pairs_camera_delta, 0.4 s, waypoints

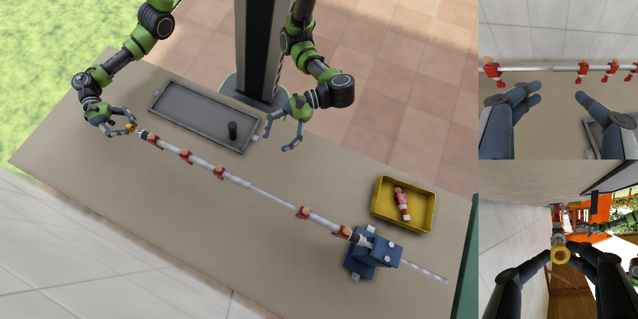R -369 -107 851, 90 41 -16, 44 -84 31, 19, tips 0 -17 144, 12 20 146, -12 18 146. L 113 -58 778, -58 81 7, -79 -58 22, 51, tips 0 35 145, 12 -34 147, -12 -34 147. Base. Camera 889, -1 -35 -94

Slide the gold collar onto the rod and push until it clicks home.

R: position x=+0 y=+2 z=+0 rotation rx=+0.2 ry=+0.6 rz=+0.5 grip=-14 thumb thumb_x=+0 thumb_y=+11 thumb_z=-5 index index_x=+0 index_y=-12 index_z=-5 middle middle_x=+0 middle_y=-11 middle_z=-4 | L: position x=+0 y=+0 z=+0 grip=+1 thumb thumb_x=+0 thumb_y=+0 thumb_z=+0 index index_x=+0 index_y=-1 index_z=+0 middle middle_x=+0 middle_y=+0 middle_z=+0 | base forward=+0 left=+0 turn_left=+0.0
